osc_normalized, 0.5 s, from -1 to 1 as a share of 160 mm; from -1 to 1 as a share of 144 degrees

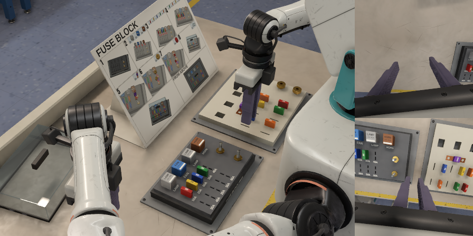R 357 -150 103, 1 1 -100, 12 -99 -1, 20. L 391 334 146, 0 -1 -100, 32 -95 1, 80. Base. Camera -100 726 953, 46 -59 -66, -79 -62 0

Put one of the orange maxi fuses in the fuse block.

[-0.076, -0.577, -0.131, 0.000, 0.000, 0.000, 0.69, 0.000, 0.000, 0.000, 0.000, 0.000, 0.000, -0.25, 0.000, 0.000, 0.000]
